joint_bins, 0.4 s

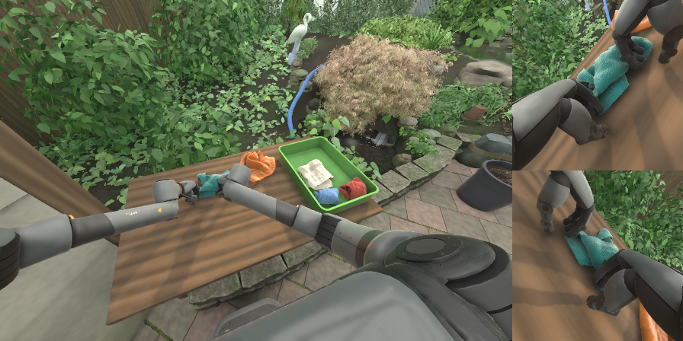R joints 27 20 -43 82 17 -56 27, 614 -53 19, -3 -1 -100, 93 36 -3, 25, tips 17 26 124, 25 67 125, 6 68 124, -14 68 121. L joints 65 45 -102 84 33 -29 72, 631 97 19, -2 1 -100, -93 38 3, 25, tips 17 -26 124, 25 -67 125, 6 -68 124, -14 -68 121. Torso joints 707. Base. Camera 125 -26 681, 64 -23 -73, -33 -94 0

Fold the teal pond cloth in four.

112 136 126 153 118 120 138 67 128 128 128 128 128 128 128 128 128 128 128 128 116 145 136 154 104 114 144 65 128 128 128 128 128 128 128 129 129 128 128 128 128 128 128 128
